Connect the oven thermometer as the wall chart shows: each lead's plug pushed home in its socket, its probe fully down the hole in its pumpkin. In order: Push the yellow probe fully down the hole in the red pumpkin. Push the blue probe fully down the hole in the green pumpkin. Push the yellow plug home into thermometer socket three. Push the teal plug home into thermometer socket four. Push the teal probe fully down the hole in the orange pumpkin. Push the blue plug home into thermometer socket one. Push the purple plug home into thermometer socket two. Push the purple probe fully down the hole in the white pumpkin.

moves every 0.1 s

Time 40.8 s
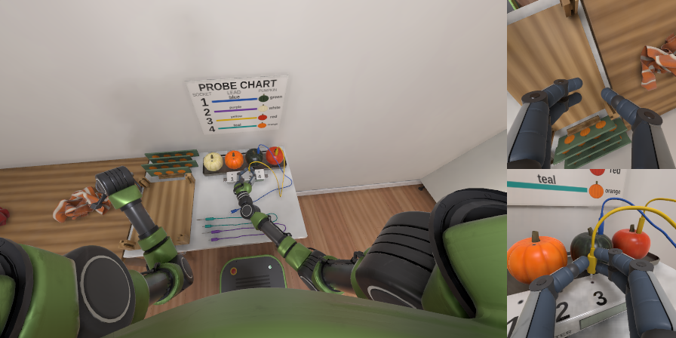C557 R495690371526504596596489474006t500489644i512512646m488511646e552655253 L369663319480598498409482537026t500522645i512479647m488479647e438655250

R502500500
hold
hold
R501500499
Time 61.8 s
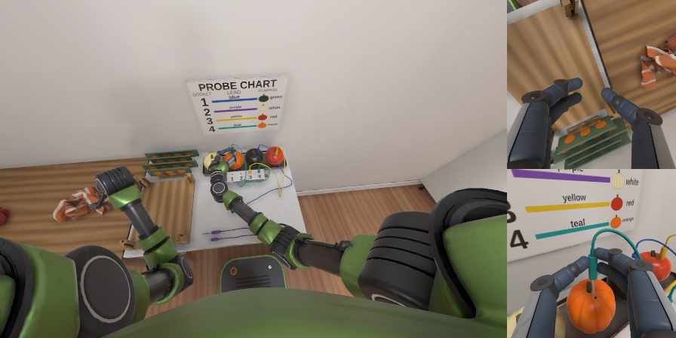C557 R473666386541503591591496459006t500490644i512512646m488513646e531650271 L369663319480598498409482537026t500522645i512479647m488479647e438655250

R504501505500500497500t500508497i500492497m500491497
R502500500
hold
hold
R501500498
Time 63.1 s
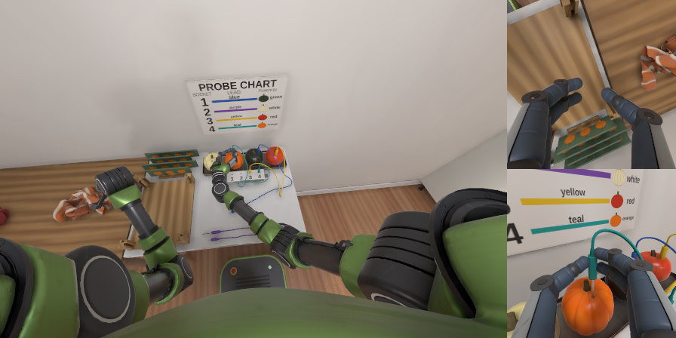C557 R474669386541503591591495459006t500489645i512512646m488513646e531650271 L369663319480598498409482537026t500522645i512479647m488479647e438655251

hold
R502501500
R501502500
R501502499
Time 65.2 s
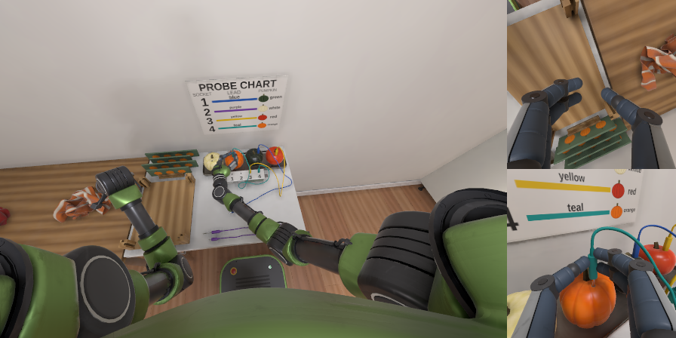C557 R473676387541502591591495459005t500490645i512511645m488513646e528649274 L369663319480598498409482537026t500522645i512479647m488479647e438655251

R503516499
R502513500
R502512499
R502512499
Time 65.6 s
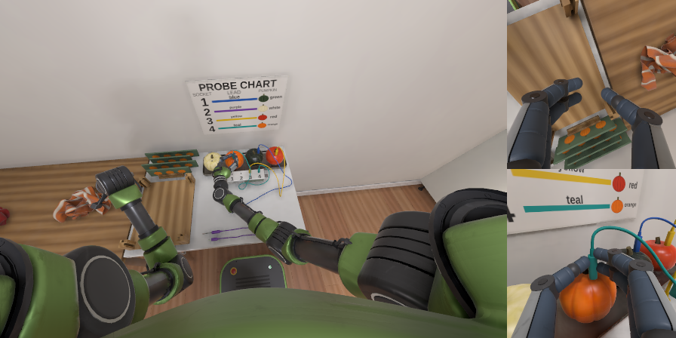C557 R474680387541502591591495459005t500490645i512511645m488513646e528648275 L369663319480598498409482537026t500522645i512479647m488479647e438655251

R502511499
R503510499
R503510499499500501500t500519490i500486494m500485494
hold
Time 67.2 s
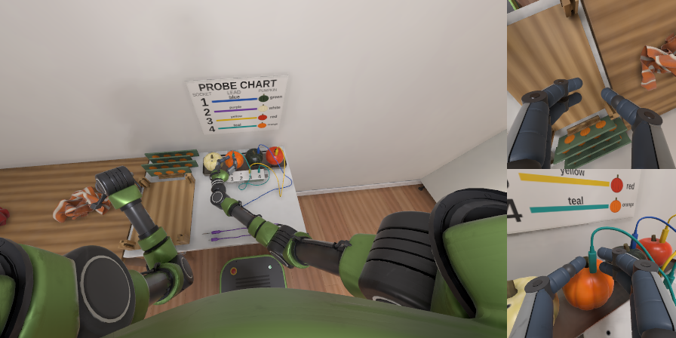C557 R471679380541503591591496460019t500482645i512517646m488518646e528649272 L369663319480598498409482537026t500522645i512479647m488479647e438655250

R482485449499497510500
R482484440497495518500t500499500
R485485434492495525500t500499500
R491489434488496529500
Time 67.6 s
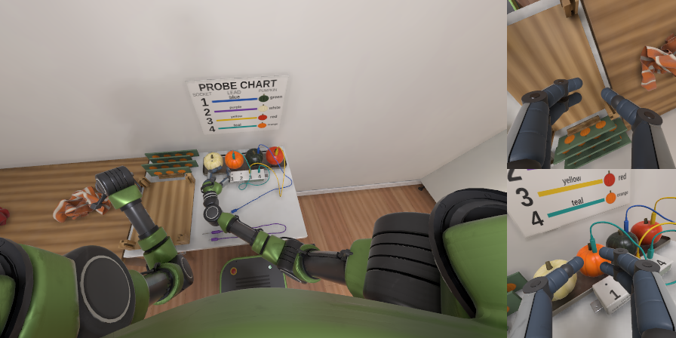C557 R464674359533518593592515464021t500480645i512519646m488519646e535653261 L369663319480598498409482537026t500522645i512479647m488479647e438655251

R497495439482499531500
R503500446478501531500
R508505454475504530500
R512509460473506528500
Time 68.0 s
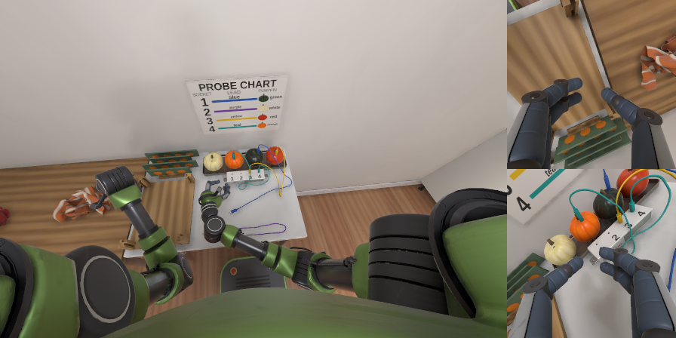C557 R464675342522548585583536458022t500480645i512519646m488519646e546655254 L369663319480598498409482537026t500522645i512479647m488479647e438655251

R515513466471508525500
R517516470470510523500
R519519474469511521500
R520521477468513519500
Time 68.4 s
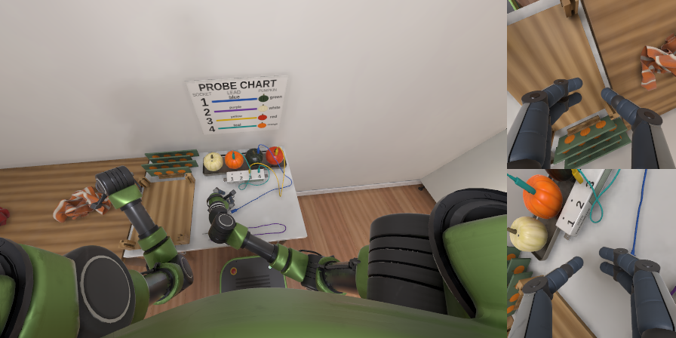C557 R470682329509583554562538432022t500480645i512519646m488519646e553656251 L369663319480598498409482537026t500522645i512479647m488479647e438655251

R520523481468514517500
R520526484468515515500
R517527488470515512500
R514526492474514509500
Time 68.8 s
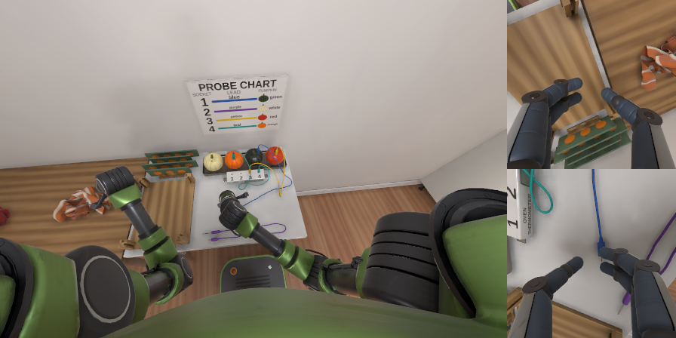C557 R476691323500598522545520413022t500480645i512519646m488519646e555656250 L369663319480598498409482537026t500522645i512479647m488479647e438655251

R509522496480511505500
R506517498486507503500
R503509499492504501500
R502504499
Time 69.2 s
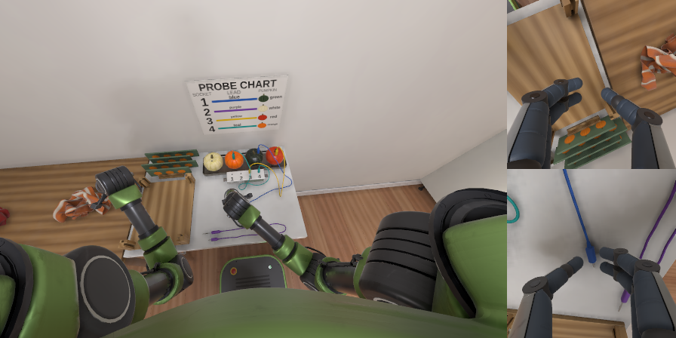C557 R478698321496600501534502406022t500480645i512519646m488519646e554656251 L369663319480598498409482537026t500522645i512479647m488479647e438655251

hold
hold
R500505500502496498500
R499512501503493497500
R499517501
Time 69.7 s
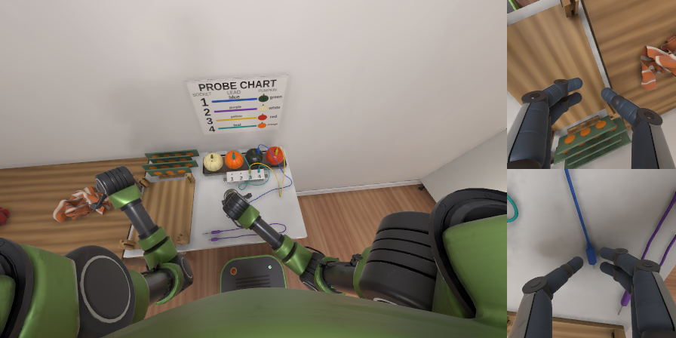C557 R478700322498600502537503407022t500480645i512519646m488519646e553656251 L369663319480598498409482537026t500522645i512479647m488479647e438655251

R500517501501497499500t500504500i500496500m500497500
R501514500m500496500
R501509499t500505500i500495500m500496500
R502505499t500505500i500495500m500496500
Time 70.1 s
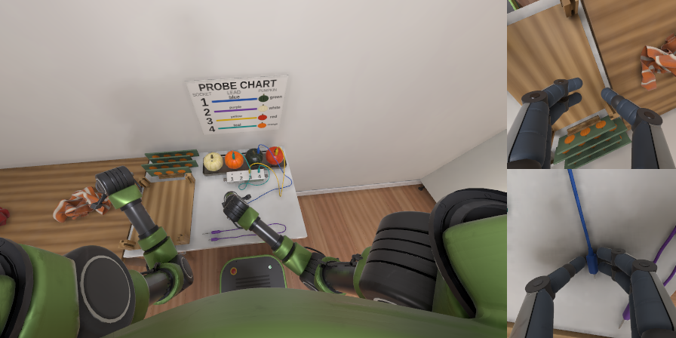C557 R477705322499600503540503408015t500484645i512515646m488516646e553656251 L369663319480598498409482537026t500522645i512479647m488479647e438655251

Rt500505500i500496500m500496500
Rt500502500i500496500m500496500
Rt500499500i500499500m500501500
Rt500506498i500496499m500496499
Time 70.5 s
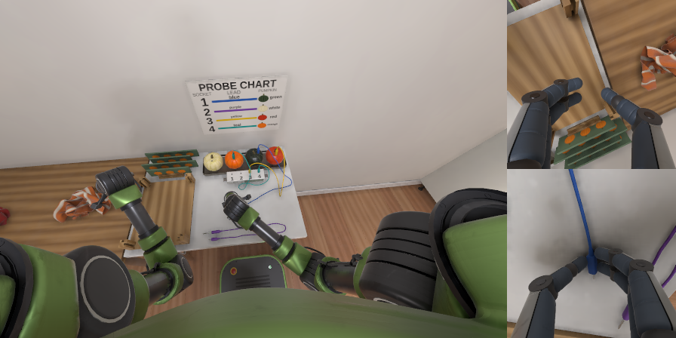C557 R478705322499600503540503408011t500486646i512513646m488514646e553656252 L369663319480598498409482537026t500522645i512479647m488479647e438655251

Rt500513494i500492497m500491497
R501502499t500518492i500488495m500487495
Rt500515493i500488495
Ri500487495m500487495
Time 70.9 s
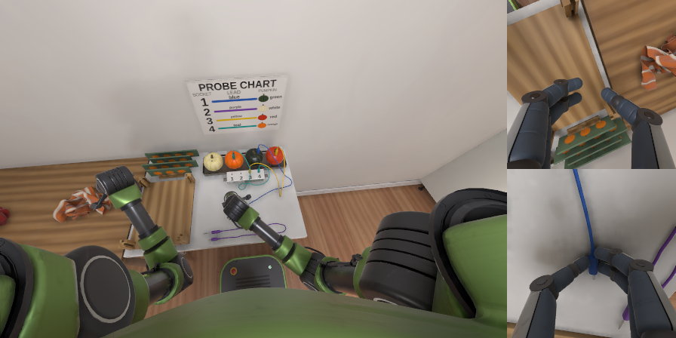C557 R478705322499600503540503408006t500489644i512512646m488514646e553656252 L369663319480598498409482537026t500522645i512479647m488479647e438655251

hold
R500497499503499500500
R500491500506498500500
R498483502512496500500
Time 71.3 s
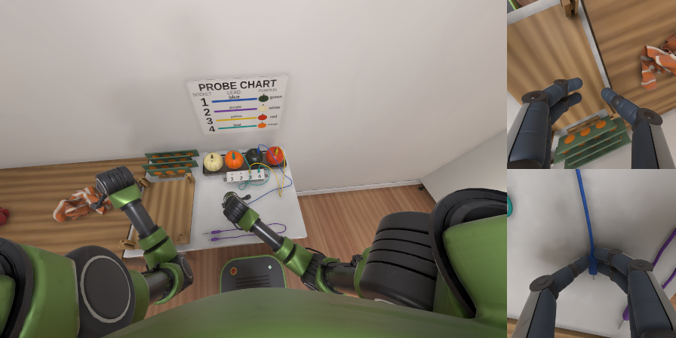C557 R477704322499600507541507409006t500489644i512512646m488514646e554656251 L369663319480598498409482537026t500522645i512479647m488479647e438655251

R497477504518494498500t500508497i500491497m500491497
R494475507525491495500
R492475512530489491500
R490479516533488488500i500491496
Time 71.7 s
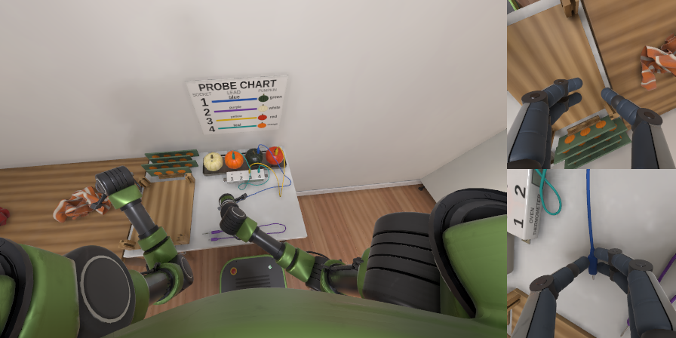C557 R475696326503594533550527418007t500489644i512512646m488514646e557656249 L369663319480598498409482537026t500522645i512479647m488479647e438655251

R490483519535487485500t500510496m500490496
R490486521535487482500t500511495i500489495m500489495
R491489523534487480500t500513494i500488495m500488495
R492491524533487478500m500487495
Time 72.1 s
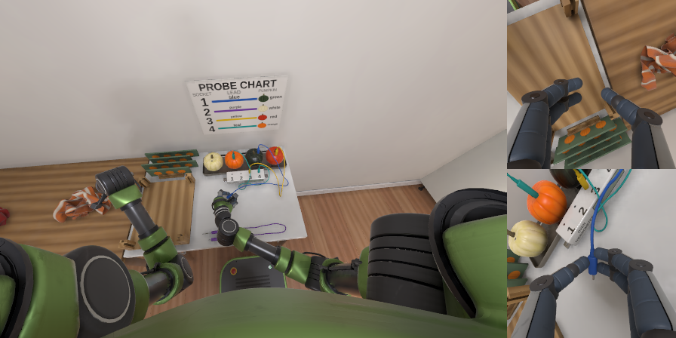C557 R472690336513566574573544447006t500489644i512512646m488513646e556656250 L369663319480598498409482537026t500522645i512479647m488479647e438655251

R494493526532487476500
R495494529530487473500
R496495532529488472500
R498497537527489470500
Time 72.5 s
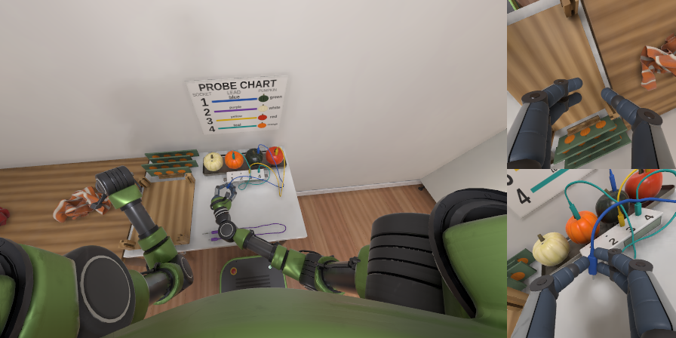C557 R470687348516529594592530475006t500489644i512512646m488513646e552655252 L369663319480598498409482537026t500522645i512479647m488479647e438655251

R499500541524490469500
R502503544519493471500
R504506544513496475500
R504508537507500483500
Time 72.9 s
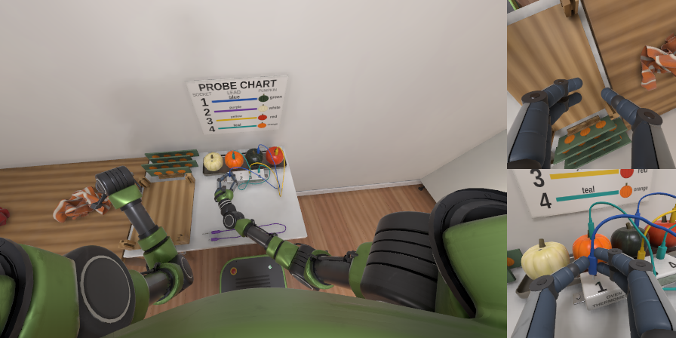C557 R470688364514502599599500486006t500489644i512512646m488513646e545655257 L369663319480598498409482537026t500522645i512479647m488479647e438655251

R504508526502502491500
R503505514
Ri500487494
hold
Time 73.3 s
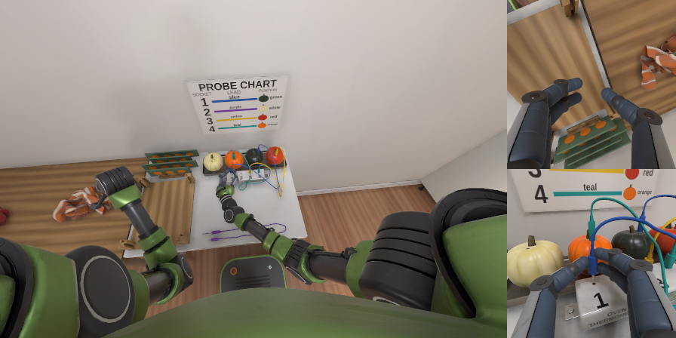C557 R471690369516500599599495484006t500489644i512512646m488513646e541654261 L369663319480598498409482537026t500522645i512479647m488479647e438655251

hold
R501499499499500500500t500510496i500489495m500489495
Rt500508497i500491496m500491496
hold
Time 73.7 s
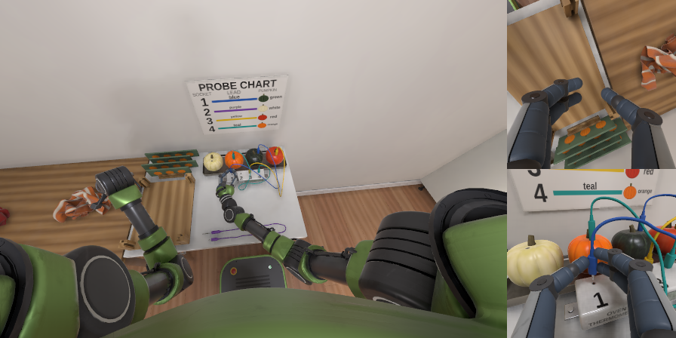C557 R471690369516501599599495484007t500489645i512511646m488513646e541654261 L369663319480598498409482537026t500522645i512479647m488479647e438655251

hold
hold
R501501499
R501502499
R501504499
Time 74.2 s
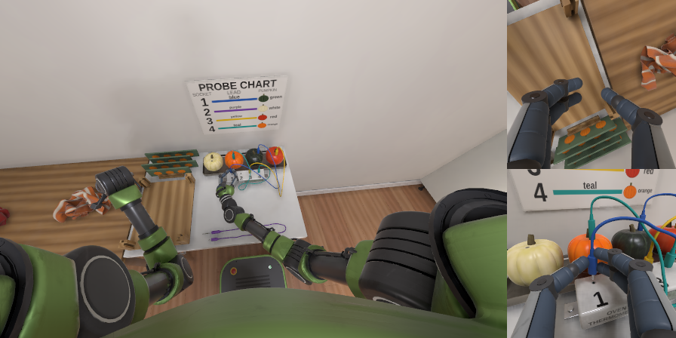C557 R471690369516501599599495484007t500488645i512511646m488513646e541654261 L369663319480598498409482537026t500522645i512479647m488479647e438655251

R501504499
R501505499
R501504499
R501505499
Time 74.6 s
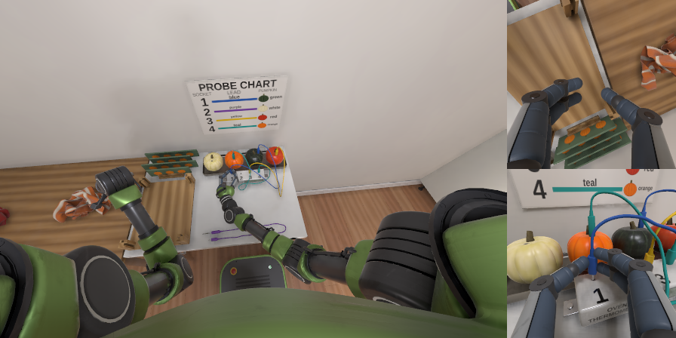C557 R471692369516501599599495484007t500488645i512511646m488513646e540654262 L369663319480598498409482537026t500522645i512479647m488479647e438655251

R502505499
hold
hold
Rt500510496i500490496m500490496
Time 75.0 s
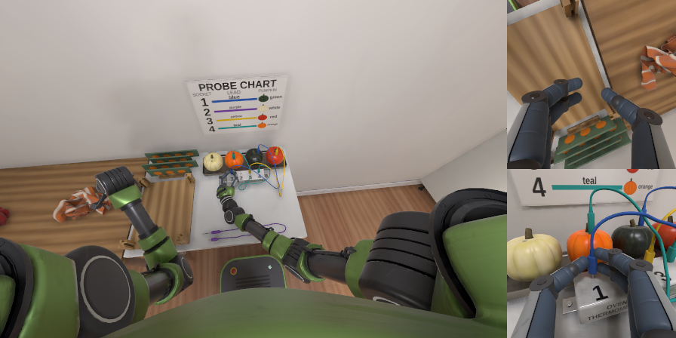C557 R471693369516501599599495484006t500489645i512511646m488513646e540654262 L369663319480598498409482537026t500522645i512479647m488479647e438655251

Rt500511495i500489495m500489495
Rt500513494i500487494m500487494
R501501499
R501504499m500487495
R501506499
R501508499
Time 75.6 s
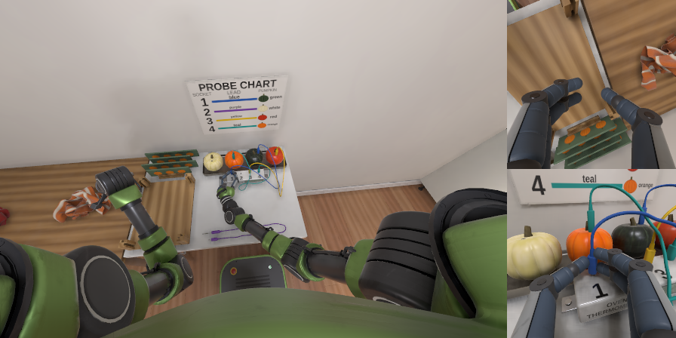C557 R471694369516501599599495484006t500489644i512511646m488513646e539654263 L369663319480598498409482537026t500522645i512479647m488479647e438655251

R501508499
R501511499
R501512499
hold
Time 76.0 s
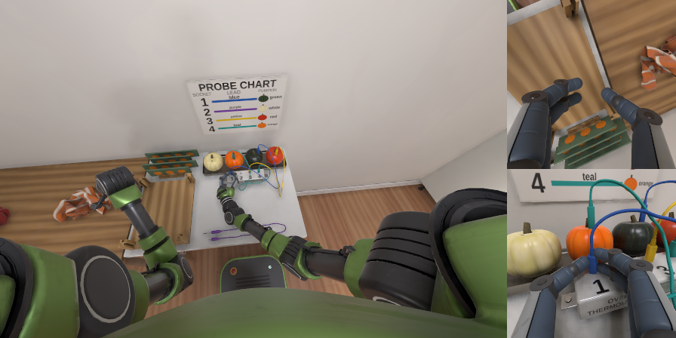C557 R471696370516500599599496484006t500489644i512511646m488513646e538653264 L369663319480598498409482537026t500522645i512479647m488479647e438655251

hold
hold
R501503499
R501500499t500509497i500490496m500490496
R501499499t500503499i500497499m500496499
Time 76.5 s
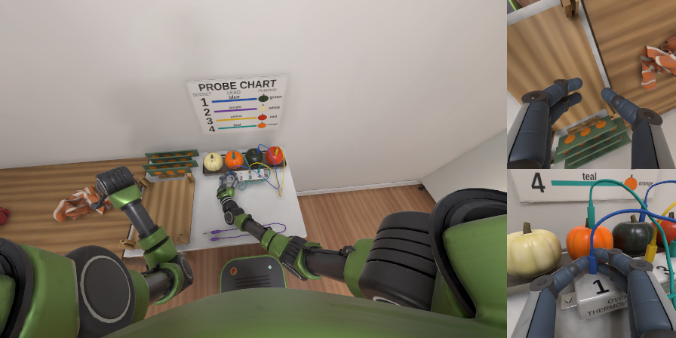C557 R471696369516501599599495484006t500489644i512511646m488513646e538653264 L369663319480598498409482537026t500522645i512479647m488479647e438655251

R501498498t500499500i500501500m500501500
Rt500498500i500502500m500502500
R500498498t500500499i500500499m500500499
R500497493t500499500i500501500m500501500
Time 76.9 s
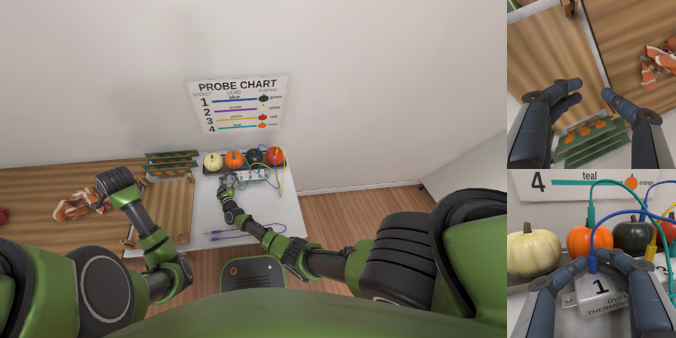C557 R471696369516501599599495484010t500487645i512513646m488515646e539653263 L369663319480598498409482537026t500522645i512479647m488479647e438655251

R499495485500500501500t500496500i500504500m500504500
R497492472500501503500t500496500
R495489462498502508500t500495500i500504500m500503500
R493487453494504518500i500503500
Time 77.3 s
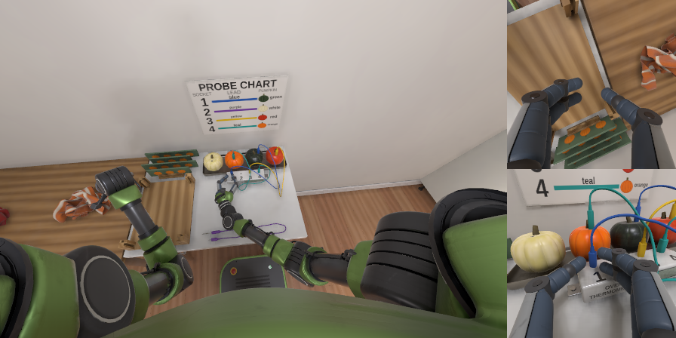C557 R469693360517503599599499483017t500483644i512517646m488518646e542654259 L369663319480598498409482537026t500522645i512479647m488479647e438655251

R493487449490506529500t500497501i500502501
R492489448486507535500
R492491448483508536500
R492493448480509535500
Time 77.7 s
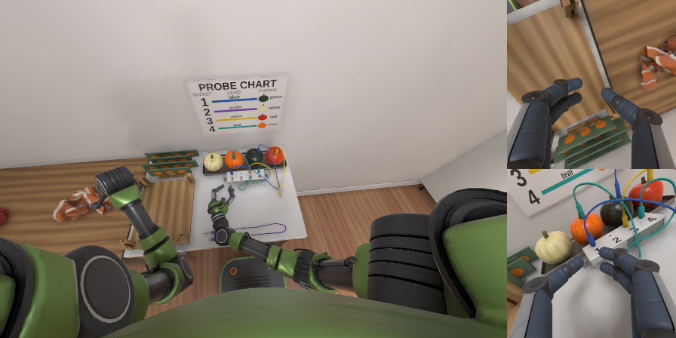C557 R466690342519526595590533473021t500480645i512519647m488518646e548655253 L369663319480598498409482537026t500522645i512479647m488479647e438655251

R493494448478510534500
R493496449476510533500
R493496450475511531500
R493498451473512529500
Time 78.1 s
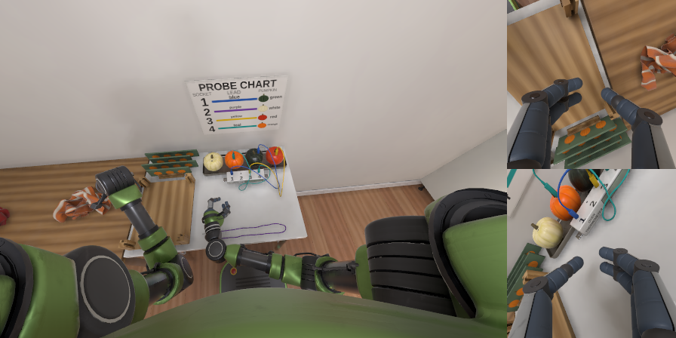C557 R463689323512558580566556450021t500480645i512519647m488518646e552655251 L369663319480598498409482537026t500522645i512479647m488479647e438655251

R493499451471513526500
R493501452469514523500
R493503452468515521500
R493506454466517517500
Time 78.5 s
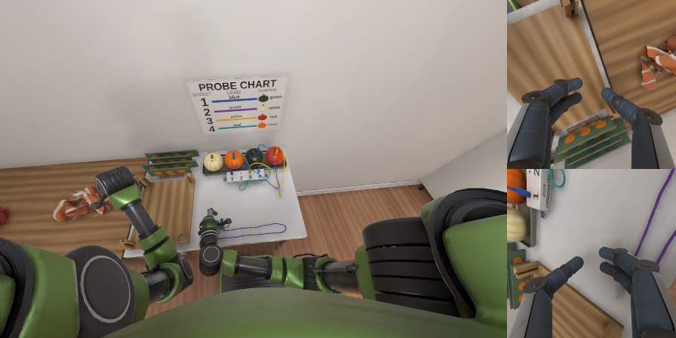C557 R460690305500586552538548421021t500480645i512519647m488518646e552655251 L369663319480598498409482537026t500522645i512479647m488479647e438655251

R494508456466517514500
R494511463468517509500
R496514472473516504500
R497514482479513500500
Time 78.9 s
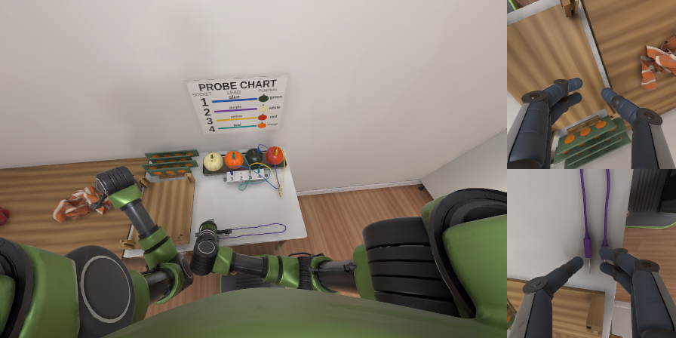C557 R457694292495598519516520403021t500480645i512519647m488518646e547655252 L369663319480598498409482537026t500522645i512479647m488479647e438655251

R499512490486509498500
R500507495492505499500
R501503498
R501501500499501500500
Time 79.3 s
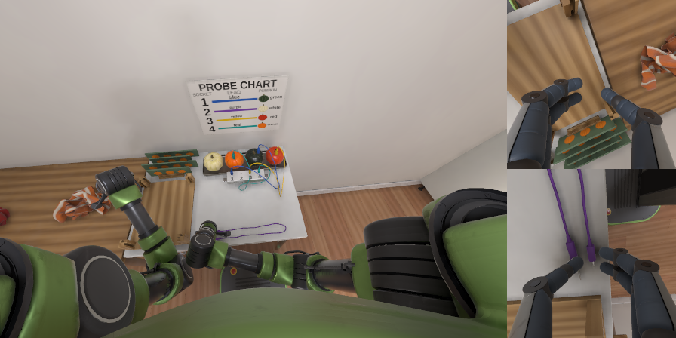C557 R457698288497600502506502400021t500480645i512519647m488518646e544655253 L369663319480598498409482537026t500522645i512479647m488479647e438655251

R501500500
hold
R501500499
R502505499500497500500
R503511499501494500500
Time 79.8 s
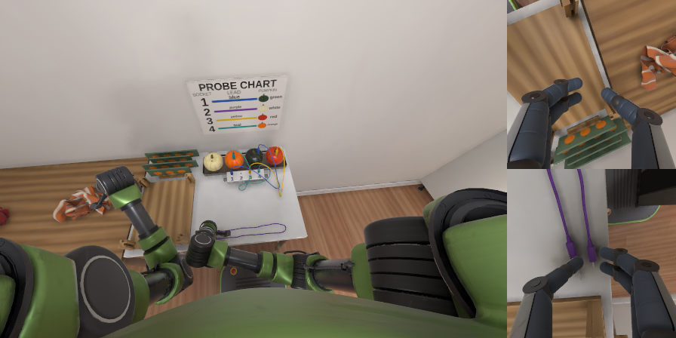C557 R457699288497600502506502400021t500480645i512519647m488518646e544655253 L369663319480598498409482537026t500522645i512479647m488479647e438655251

R503516499
R502518499t500504500i500495500m500497501
R502515499500499501500t500505500m500496501
R501510500t500505500i500494500m500496500
